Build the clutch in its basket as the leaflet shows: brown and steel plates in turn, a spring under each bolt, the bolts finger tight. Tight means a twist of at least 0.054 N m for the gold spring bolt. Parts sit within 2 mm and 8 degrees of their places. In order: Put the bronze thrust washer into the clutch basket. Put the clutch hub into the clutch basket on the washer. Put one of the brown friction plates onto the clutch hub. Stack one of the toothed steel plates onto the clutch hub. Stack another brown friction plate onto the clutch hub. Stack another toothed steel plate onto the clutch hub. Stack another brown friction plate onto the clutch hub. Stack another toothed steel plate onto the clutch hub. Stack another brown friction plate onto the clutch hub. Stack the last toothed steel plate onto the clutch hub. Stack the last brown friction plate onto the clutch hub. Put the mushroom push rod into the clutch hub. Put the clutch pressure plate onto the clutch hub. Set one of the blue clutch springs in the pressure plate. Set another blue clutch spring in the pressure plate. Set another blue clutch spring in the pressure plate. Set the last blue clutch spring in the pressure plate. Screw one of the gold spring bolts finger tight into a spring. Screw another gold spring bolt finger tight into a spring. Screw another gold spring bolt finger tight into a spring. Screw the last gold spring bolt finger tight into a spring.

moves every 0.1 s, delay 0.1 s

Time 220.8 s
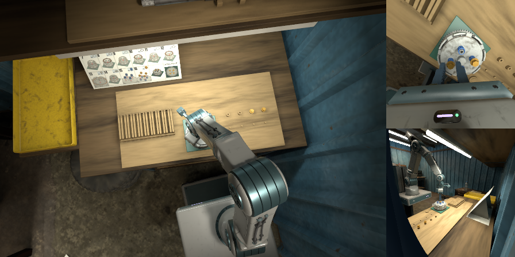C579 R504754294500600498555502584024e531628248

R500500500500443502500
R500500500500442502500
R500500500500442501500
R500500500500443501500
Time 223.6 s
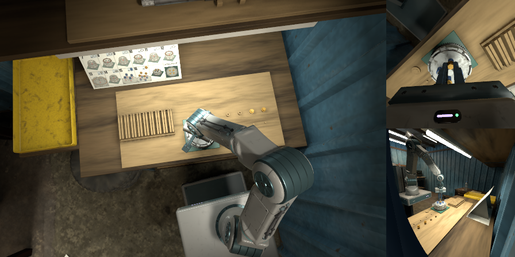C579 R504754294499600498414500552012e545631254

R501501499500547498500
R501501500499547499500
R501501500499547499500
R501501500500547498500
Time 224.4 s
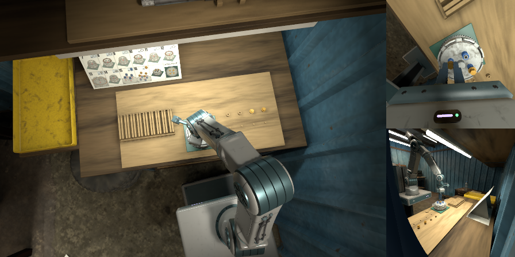C579 R504754294500600499535501594012e534628248

R501501500500547499500
R501501500500547499500
R501501500500547499500
R501502500500547498500
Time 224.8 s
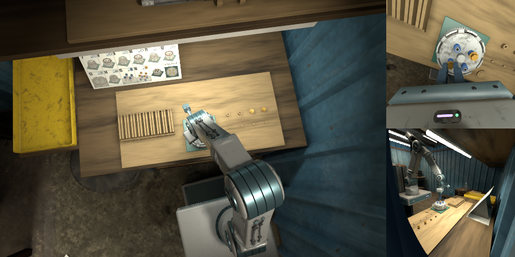C579 R504754294500600499586501550012e529628247

R501501500500547498500
R501501500500547499500
R501501500500548499500
R501501500500548499500
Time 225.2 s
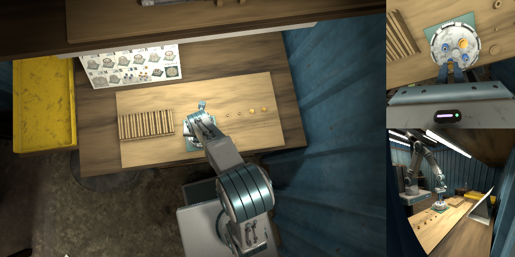C579 R504754294500600499599500484012e525628245

R501501500500547498500
R501501500500547498500
R501501500500547498500
R501501500500547499500
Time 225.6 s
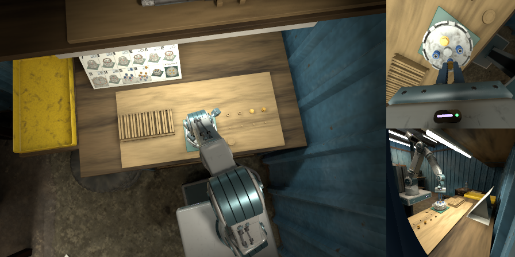C579 R504755294500600498565498424012e520628243

R501502499500547499500
R501501499500547498500
R501501500500546498500
R501501500500543498500
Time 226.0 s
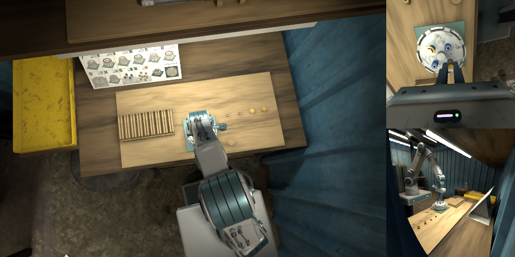C579 R504755294500600498502498400012e516629242

R501502500500538499500
R500501500500533499500
R500501500500529499500
R500501500500526499500
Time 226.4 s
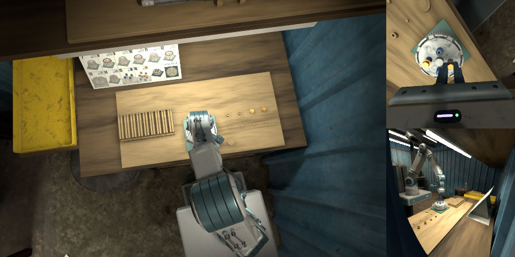C579 R504755294499600497451497413012e512629240

R501501499500520499500
R500500500500496500500
hold
hold
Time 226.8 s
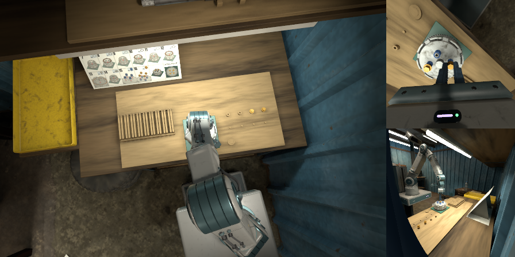C579 R504755294499600498441498420012e510630239

hold
hold
R500500500500499500512
hold
hold
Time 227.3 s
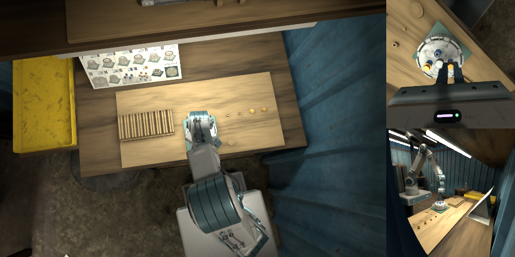C579 R504755294499600497442498419012e510630240

hold
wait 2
R500499500
R501492501500497500500
R503485502500491501500
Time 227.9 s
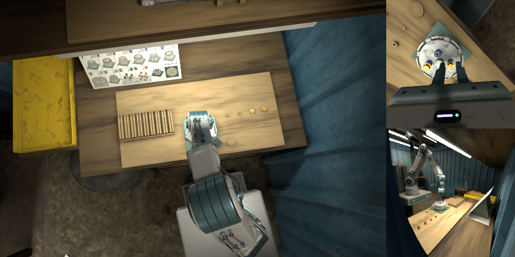C579 R504754294499600497442498418024e510630240

R509483505500476501500
R517486508500461501500
R523491512500452501500
R526496513500449501500
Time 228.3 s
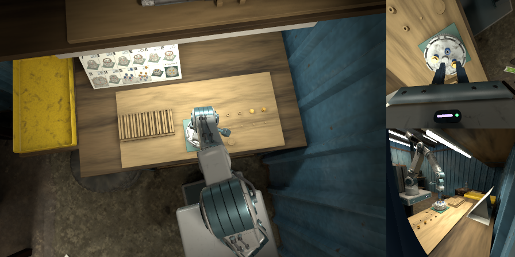C579 R508748297499600498480498402024e516627238

R528500513500447501500
R528502514500447501500
R528503514500447501500
R527504514500447501500
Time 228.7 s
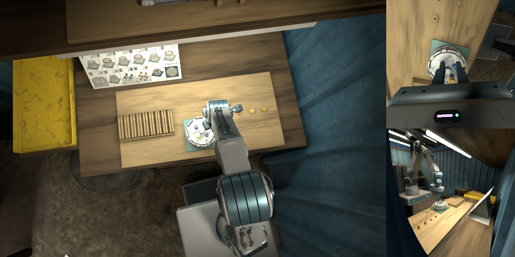C579 R522748304500600498562499421024e526627244

R527505513500447501500
R528507513500447501500
R528507514500447501500
R527507514500447501500
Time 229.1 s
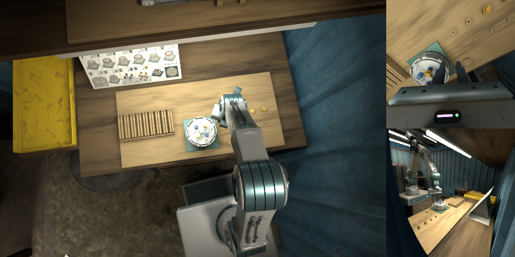C579 R532750309500600499597500477024e532628248

R527508513500447501500
R527509513500448501500
R526510513500448501500
R526510513500447501500
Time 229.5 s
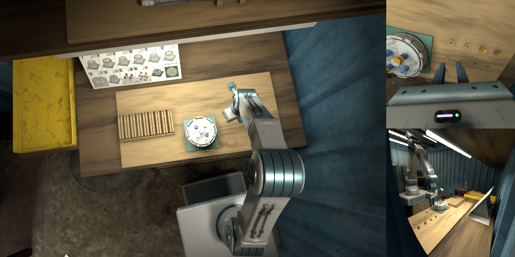C579 R543754314500600499586501551024e542631255

R526511513501447500500
R526512513501447500500
R525512513500447501500
R525513512500447501500
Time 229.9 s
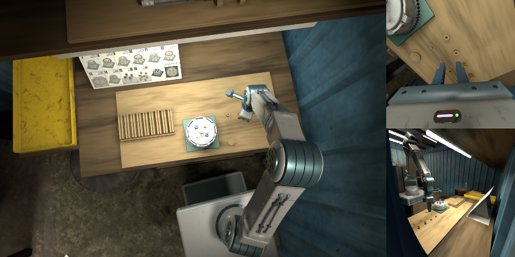C579 R555759321500600499516501599024e557637261

R525514512501448500500
R523514511501450500500
R518512509500460500500
R513509507500472500500
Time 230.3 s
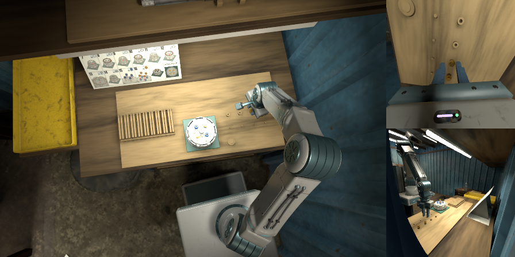C579 R564764325501600500453501589024e567642264

R506505503500485500500
hold
hold
hold
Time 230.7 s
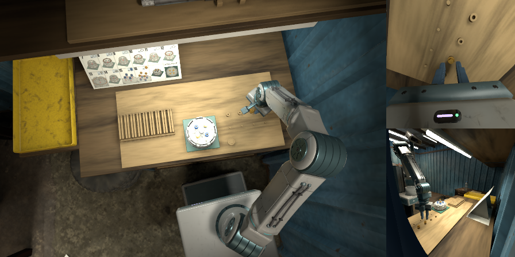C579 R566766326501600499437501578024e571645266

R499507501501501500500
R499514501
R499517501
R499514501
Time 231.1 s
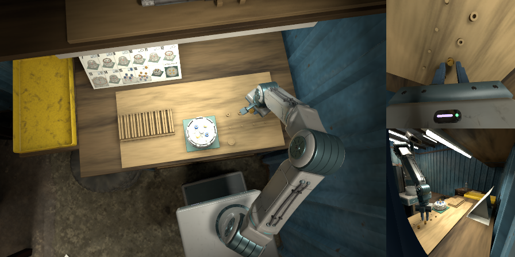C579 R566770326501600500438500579024e571646267

R499508500
hold
hold
R500500500500501500485
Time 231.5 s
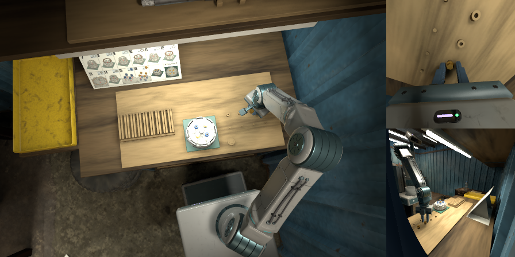C579 R566773326501600500438500579024e571648269

hold
hold
hold
R500498500
R500488500500499500500
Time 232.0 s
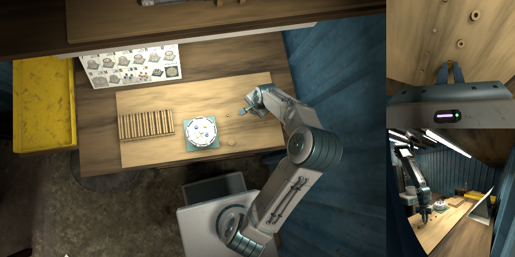C579 R566773326501600500439500579012e571648269

R499478499500497500500
R493475496500491500500
R487478492500484501500
R482481489500481501500
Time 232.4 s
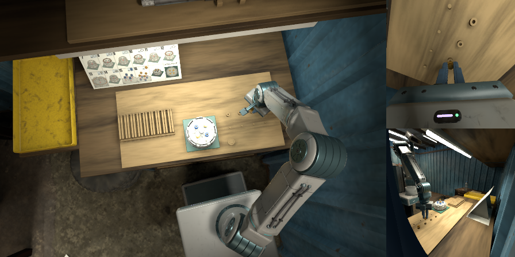C579 R564765325501600500432500573012e571644265

R480484487500480500500
R478486486500480500500e490487488
R477488486500480500500
R476489486500480500500
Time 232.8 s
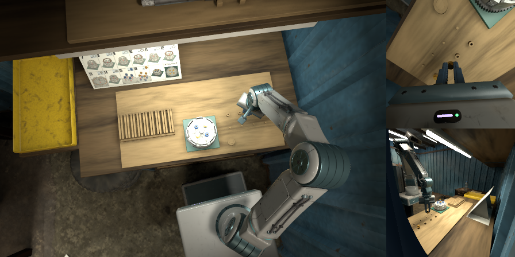C579 R556758320500600501414500550012e569639259

R477490485499480500500
R477490485499480500500
R476490485500480500500
R475491485500481500500
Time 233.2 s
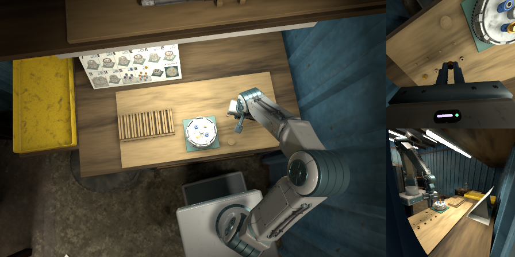C579 R546754313501600500403501523012e565635255

R476492485500481500500
R476493486500480501500
R476493485499480501500
R475493484499480500500
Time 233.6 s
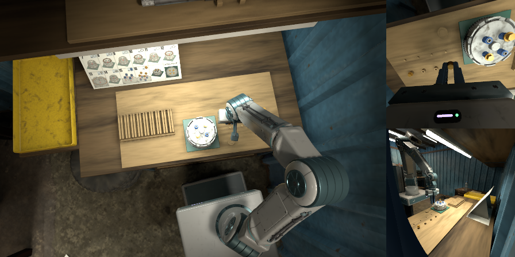C579 R535751307500600501400500494012e562631250

R475494484500480500500
R475495485500480500500
R475496485500481500500e503500499
R475497485500481500500e511504503
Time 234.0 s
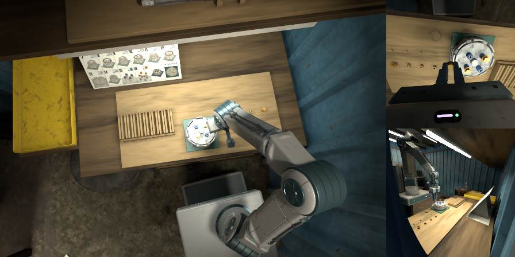C579 R525748300501600501406501465012e560629248

R477498485499481501500e514507506
R481500488499485501500e511507507
R486502492500490500500e507506507
R493502496500495500500
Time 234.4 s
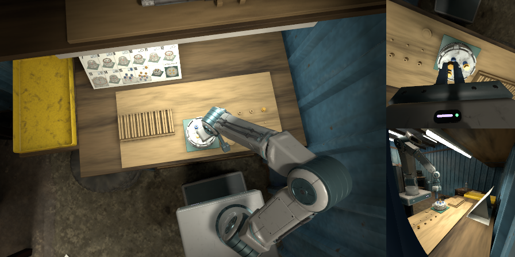C579 R516748295501600500417501444012e564631249

hold
hold
hold
R499504503500500501500
R497509505500500502500
